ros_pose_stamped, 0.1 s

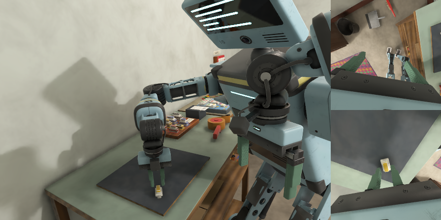R 480 -85 65, -1 0 -100, -96 28 1, 27. L 345 259 267, 0 0 -100, 0 -100 0, 110. Base. Camera 645 541 539, -32 -90 -30, -93 36 -9
right_pose: {position: {x: 0.4804, y: -0.0849, z: 0.0655}, orientation: {x: 0.598, y: -0.801, z: -0.001, w: 0.003}}
right_gripper: {position: 0.0266}
left_pose: {position: {x: 0.3451, y: 0.2595, z: 0.2671}, orientation: {x: 1.000, y: 0.001, z: 0.001, w: 0.000}}
left_gripper: {position: 0.1100}
base: {forward: 0.0000, left: 0.0000, turn_left: 0.000}

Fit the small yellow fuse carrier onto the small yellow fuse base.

right_pose: {position: {x: 0.4799, y: -0.0847, z: 0.0625}, orientation: {x: 0.600, y: -0.800, z: -0.002, w: 0.001}}
left_pose: {position: {x: 0.3452, y: 0.2594, z: 0.2674}, orientation: {x: 1.000, y: 0.001, z: 0.001, w: 0.001}}
base: {forward: -0.0002, left: -0.0001, turn_left: 0.000}
